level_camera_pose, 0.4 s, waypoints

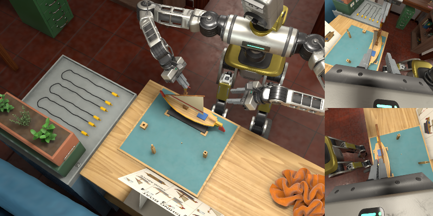R -10 1381 837, 48 82 -31, -54 0 -84, 2. L 181 1349 753, -74 58 34, 42 0 91, 40. Base. Camera 1681, -7 88 46, 100 8 0
R497845459548582469446500416002 L545837438426558534542500591040 B500500500

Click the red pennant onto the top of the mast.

R497849459548582469446500416000
